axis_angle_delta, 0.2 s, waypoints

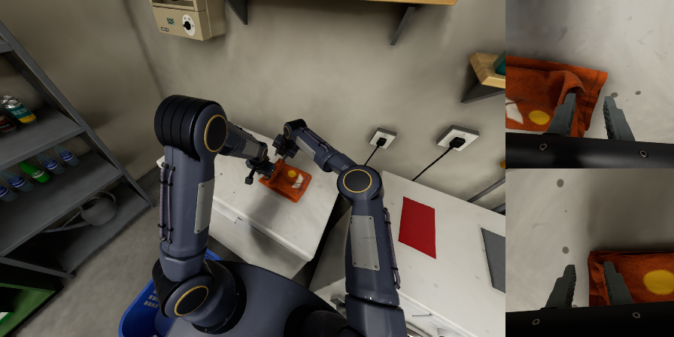R 675 111 79, 27 20 -94, -20 -94 -26, 34. L 532 153 79, 35 -7 -94, 20 98 0, 34. Base. Head 20 49. Camera 48 28 686, 62 23 -75, 34 -94 0

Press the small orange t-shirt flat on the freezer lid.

right position: 0.0 0.1 2.6; rotation: -0.13 -0.97 -0.20 2.3
left position: -0.2 0.1 2.6; rotation: 0.85 0.45 -0.28 0.1
base: 0.0 0.0 0.0
